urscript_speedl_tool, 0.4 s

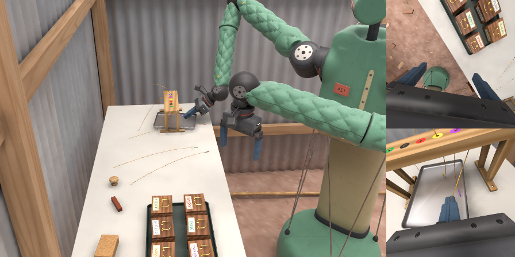R -32 918 1780, -80 60 -6, -8 0 100, 0. L 146 647 1033, 0 100 0, -76 0 65, 110. Camera 1740, 0 49 87, 100 0 0

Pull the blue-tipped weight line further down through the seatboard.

speedl(in_tool([-0.007, 0.000, -0.005, 0.00, 0.52, 0.00]), a=5) # right
rq_move(252) # right
speedl(in_tool([0.000, 0.001, 0.000, 0.00, 0.00, 0.00]), a=5) # left
rq_move(0) # left
